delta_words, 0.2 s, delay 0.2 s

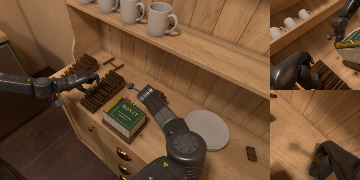R 118 728 526, 0 100 0, 57 0 82, 12, tips 17 27 107, 18 63 108, 7 44 74, -10 40 66, -22 39 60. L -172 615 552, 55 77 33, -66 64 -39, 20, tips 17 -23 106, 17 -71 108, 6 -43 74, -10 -40 66, -22 -39 60. Base. Camera 726, 2 76 65, 100 -3 0

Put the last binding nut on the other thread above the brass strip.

R down 1 close 12t500505498i501495497m500500497r500500497l501500497 L tipaway 0 open 1t500500500i499500500m500500500r500500500l501500500 B500500500
